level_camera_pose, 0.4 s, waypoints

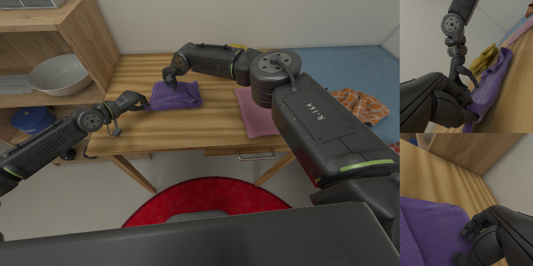R -125 461 542, -4 100 3, -71 -5 70, 26, tips 12 20 105, 17 59 105, 3 58 105, -11 59 102, -23 60 91. L -213 453 417, 32 81 49, -56 58 -59, 0, tips 13 -32 106, 20 -46 106, 4 -42 107, -11 -38 102, -23 -40 92. Base. Head -6 57. Camera 1264, 0 84 54, 100 0 0
R469615385496600503429495570026t500500500i500500500m500500500r500500500l500500500 L447613354532581549444558441000t500500500i500500500m500500500r500500500l500500500 B500500500 E500500

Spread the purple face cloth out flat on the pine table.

R469616386497600503429495570026i501501500 Lt502471486i497516493m499510494 E500499
